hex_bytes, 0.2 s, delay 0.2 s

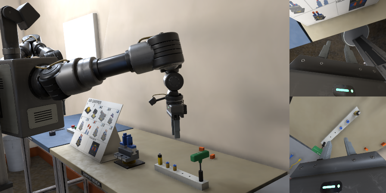R 101 315 1153, -1 100 0, -9 -1 100, 40. L -446 273 1532, 0 100 0, 9 0 -100, 44. Base. Camera 500, -1 14 99, 100 7 0

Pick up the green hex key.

78862A8937F880A5FA9BC8008008008008008009A6800800800
